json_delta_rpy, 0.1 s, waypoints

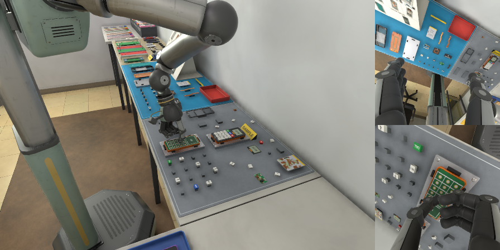R 301 -334 38, 7 -35 -93, -17 92 -36, 0, tips 0 -1 145, 23 11 108, 0 12 108, -23 11 108. L 596 53 429, 0 0 -100, 0 -100 0, 126, tips 0 76 145, 23 -74 147, 0 -74 147, -23 -74 147. Base. Camera -113 -866 557, 54 63 -56, 76 -65 0

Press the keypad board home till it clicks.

{"right": {"position": {"x": -1.3, "y": 0.2, "z": -17.6}, "rotation": {"roll": 0.1, "pitch": 0.4, "yaw": -0.1}, "thumb": {"thumb_x": 0.0, "thumb_y": 1.4, "thumb_z": -0.3}, "index": {"index_x": 0.0, "index_y": -0.3, "index_z": -0.5}, "middle": {"middle_x": 0.0, "middle_y": 1.0, "middle_z": 1.5}, "ring": {"ring_x": 0.0, "ring_y": 0.1, "ring_z": -0.1}}, "left": {"position": {"x": -1.5, "y": -0.6, "z": 0.7}, "rotation": {"roll": 0.0, "pitch": -0.1, "yaw": 0.0}}, "base": {"forward": 0.1, "left": 0.0, "turn_left": 0.0}}
